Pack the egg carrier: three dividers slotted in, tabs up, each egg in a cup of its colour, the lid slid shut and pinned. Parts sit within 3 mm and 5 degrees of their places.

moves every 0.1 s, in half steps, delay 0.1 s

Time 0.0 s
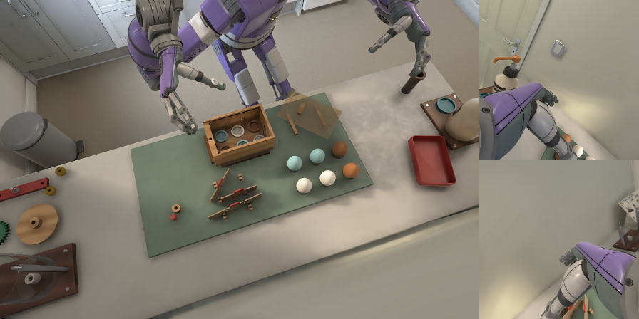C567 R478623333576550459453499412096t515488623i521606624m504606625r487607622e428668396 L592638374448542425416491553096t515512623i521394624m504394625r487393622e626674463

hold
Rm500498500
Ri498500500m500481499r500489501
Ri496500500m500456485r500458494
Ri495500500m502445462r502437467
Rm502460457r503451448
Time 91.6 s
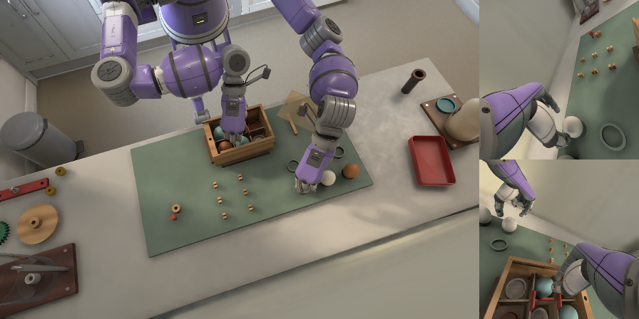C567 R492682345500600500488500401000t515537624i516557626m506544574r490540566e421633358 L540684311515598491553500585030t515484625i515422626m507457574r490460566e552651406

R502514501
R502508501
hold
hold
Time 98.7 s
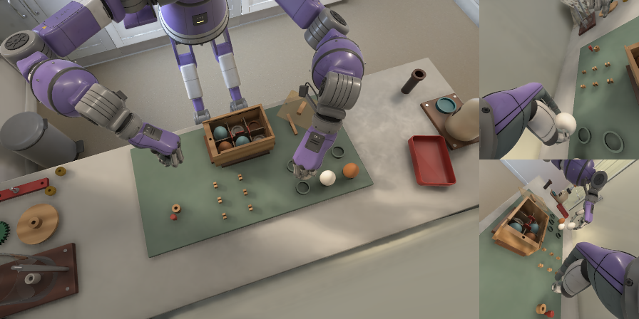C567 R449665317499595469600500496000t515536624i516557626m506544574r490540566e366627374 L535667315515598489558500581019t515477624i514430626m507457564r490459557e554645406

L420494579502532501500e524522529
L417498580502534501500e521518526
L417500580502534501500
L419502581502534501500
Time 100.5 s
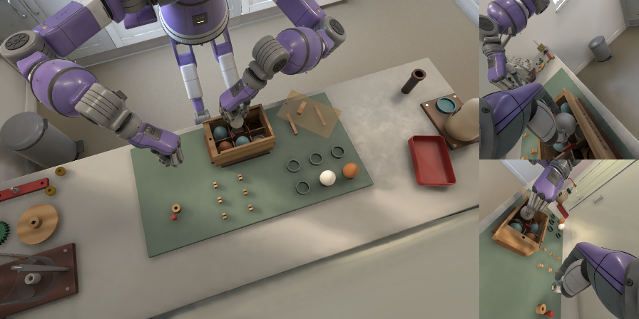C567 R449665317499595469600500496000t515536624i516557626m506544574r490540566e366627374 L490677359505599484595500531019t515477624i514430626m507456563r490458556e559661417

L502528501502500501500i502512497
L502536501t499490498
L500538500t501490498i502510498
L500534500t501490498
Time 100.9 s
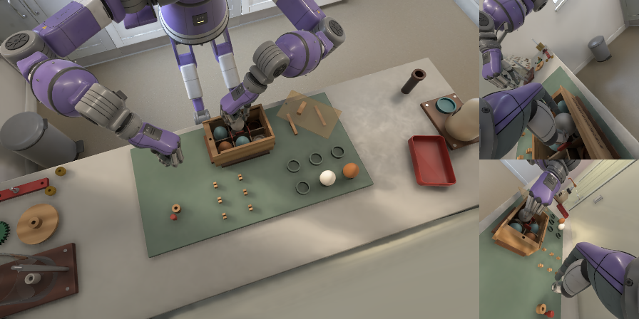C567 R449665317499595469600500496000t515536624i516557626m506544574r490540566e366627374 L490682359505599484595500531020t514477624i515430625m507455563r490457556e559663419

L500526500
Lt501491498
L500504500i501509498
hold
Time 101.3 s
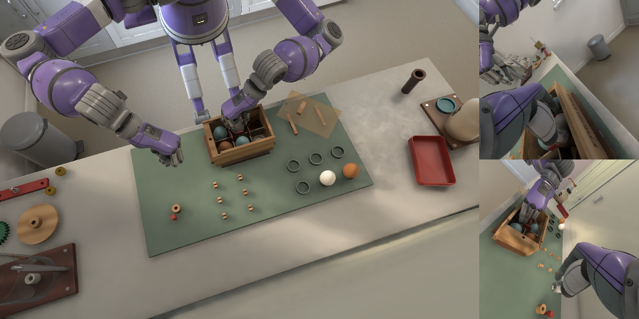C567 R449665317499595469600500496000t515536624i516557626m506544574r490540566e366627374 L490688359505599484595500531020t514478624i515430625m507455563r490457556e559666421

L500500500
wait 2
L500498500
L498496499
L498498499
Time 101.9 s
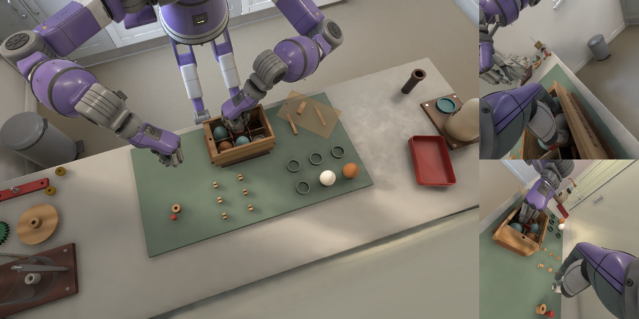C567 R449665317499595469600500496000t515536624i516557626m506544574r490540566e366627374 L490688359505599484595500531020t514478624i515430625m507455563r490457556e559666421

L500502500t502490498
hold
hold
hold
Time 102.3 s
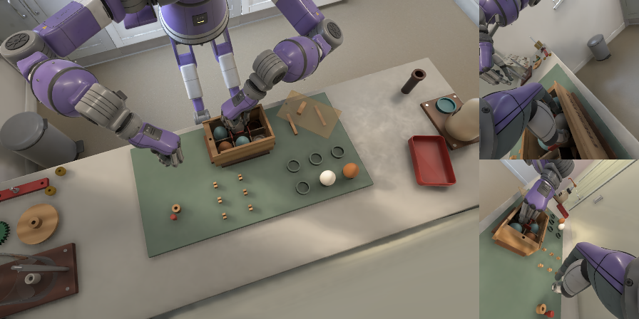C567 R449665317499595469600500496000t515536624i516557626m506544574r490540566e366627374 L490688359505599484595500531020t515478624i515430625m507455563r490457556e559666421

Lt501493499i500507499
Lt501495499i500505499m500501502r500501501
Lt501496499i500504499m500501503r500501503
Lt500497500i500503500r500501502
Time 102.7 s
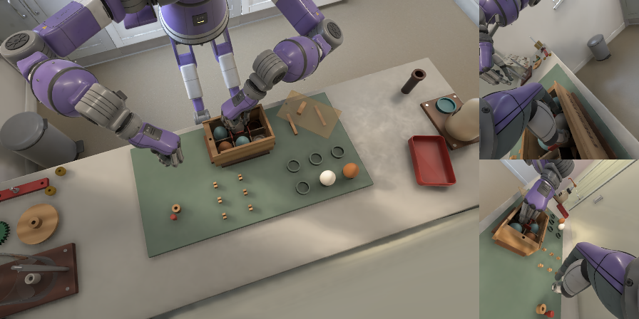C567 R449665317499595469600500496000t515536624i516557626m506544574r490540566e366627374 L490688359505599484595500531021t515478624i515429626m507455564r490457557e559666421

Lt500499500i500501500m500499499r500500499
Lt499500500i501500500m500499497r500499498
Lt500501500i501499500
Lt500502500i500498500m500500499
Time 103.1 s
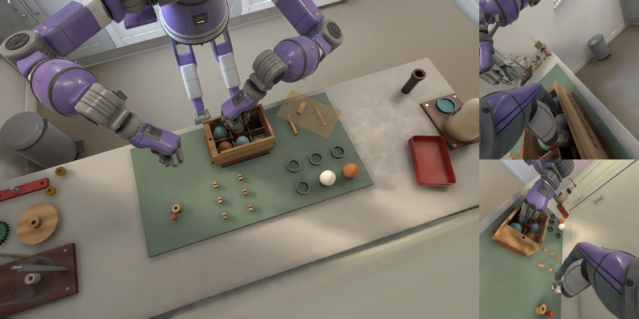C567 R449665317499595469600500496000t515536624i516557626m506544574r490540566e366627374 L490688359505599484595500531022t515479624i515429626m507455563r490457556e559666421

Lt500503500i500496500m500501503r500501502
Lt500502500i500497500m500501505r500502504
Lm500501505r500502504
Lm500501505r500501505
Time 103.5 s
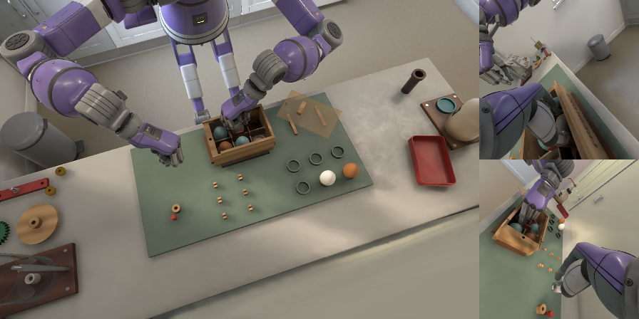C567 R449665317499595469600500496000t515536624i516557626m506544574r490540566e366627374 L490688359505599484595500531025t515481624i515425626m507456567r490459559e559666421

hold
L500498500
L500488500
L500472500m500500502r500500501e505482491
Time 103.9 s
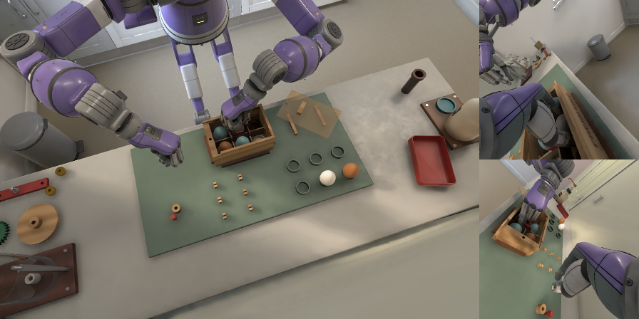C567 R449665317499595469600500496000t515536624i516557626m506544574r490540566e366627374 L490687359505599484595500531025t515481624i515425626m507457570r490459563e559666421

L501448498i500501500m499500503r500500502e505470485
L508434494500498500500
L536444478497488497500
L565466460494480494500t500502500i500498500m500500501r500501501
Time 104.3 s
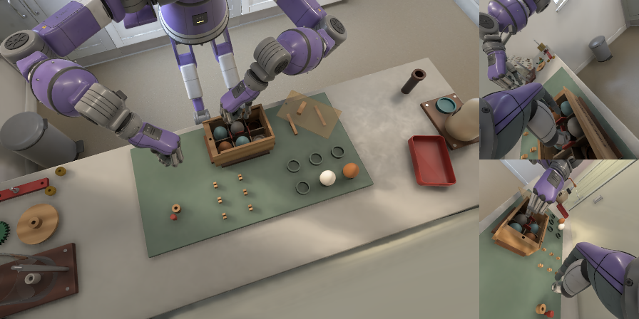C567 R449665317499595469600500496000t515536624i516557626m506544574r490540566e366626374 L492676358505599484595500532025t515481624i515426626m506457573r490459565e560660418

L584486447490476493500t500503500i500497500
L590500443490474493500r500500501
L589504445488472492500
L589504445488472492500
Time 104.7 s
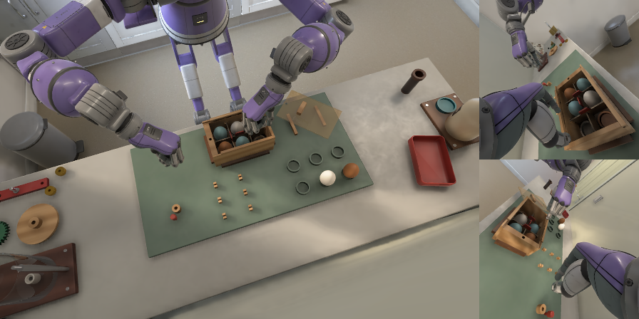C567 R449665317499595469600500496000t515536624i516557626m506544574r490540566e366627374 L510674346514597479587498549029t515483624i515423626m506457574r490460566e564656420

L587508444490472491500
L591508441490472491500
L588510442489474490500
L587512444489474490500
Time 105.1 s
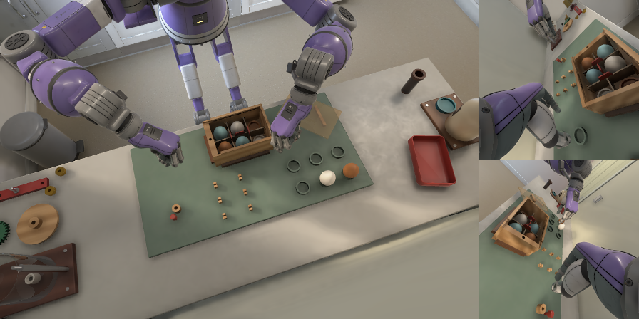C567 R449665317499595469600500496000t515536624i516557626m506544574r490540566e366627374 L530675334524594476575497566029t515484624i515423626m506457574r490460566e565655422

L590514443489472490500
L586514444488474492500
L580520446488476492500
L570528453490478493500
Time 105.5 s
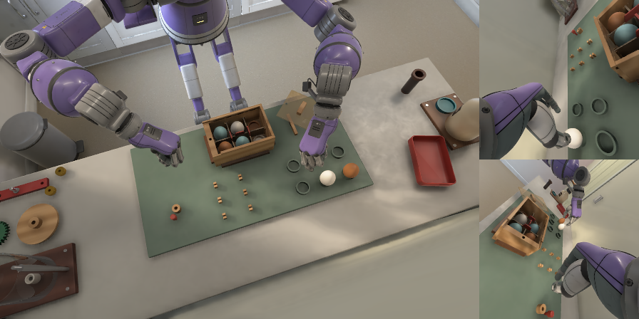C567 R449665317499595469600500496000t515536624i516557626m506544574r490540566e366627374 L549678322535590475560499580029t515484624i515423626m506457574r490460566e565654421

L543534472494486494500
L516536488497494497500
L501522496
L498508499
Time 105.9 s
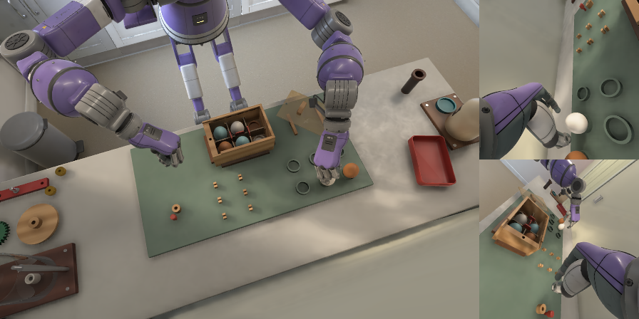C567 R449665317499595469600500496000t515536624i516557626m506544574r490540566e366627374 L557684317540588475553500585029t515484624i515423626m506457574r490460566e563656419

hold
hold
hold
L500508500e504496501
L500518500
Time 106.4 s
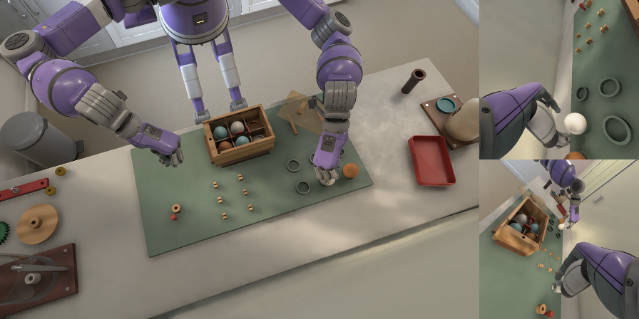C567 R449665317499595469600500496000t515536624i516557626m506544574r490540566e366627374 L557685317540588475553500585029t515484624i515423626m506457574r490460566e563657419

L500524500
L499526502
L500524500
L500518500
